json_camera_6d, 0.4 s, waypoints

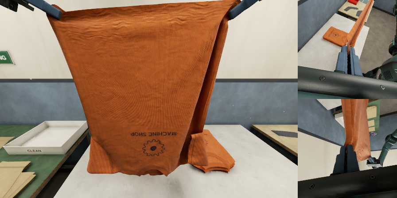R 220 -223 254, -74 47 48, -24 48 -84, 3. L -239 -221 255, 85 36 39, 26 36 -90, 3. Base. Head 0 22. Camera 1469, 0 -93 -37
{"right": {"position": [0.220, -0.223, 0.254], "rotation": [0.628, 0.739, 0.245, -0.237, 0.481, -0.844], "gripper": 0.003}, "left": {"position": [-0.239, -0.221, 0.255], "rotation": [0.463, -0.861, -0.213, 0.257, 0.360, -0.897], "gripper": 0.003}, "base": [0.000, 0.000, 0.000], "head": [-0.001, 0.384]}

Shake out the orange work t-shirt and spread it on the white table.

{"right": {"position": [0.223, -0.226, 0.261], "rotation": [0.648, 0.712, 0.270, -0.233, 0.523, -0.820], "gripper": 0.000}, "left": {"position": [-0.235, -0.221, 0.254], "rotation": [0.461, -0.862, -0.209, 0.266, 0.359, -0.895], "gripper": 0.005}, "base": [0.000, 0.000, 0.000], "head": [-0.001, 0.386]}
